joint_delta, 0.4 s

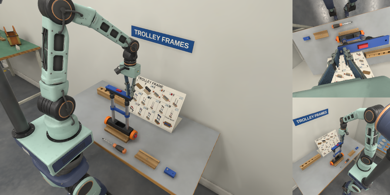R joints -6 9 -20 118 4 53 162, 411 -83 377, 0 0 -100, -3 100 0, 16. Torso joints 436. Base. Camera -261 -598 974, 69 41 -60, 55 -83 6

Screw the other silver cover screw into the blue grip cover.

R538493484476498532389510 B500500500
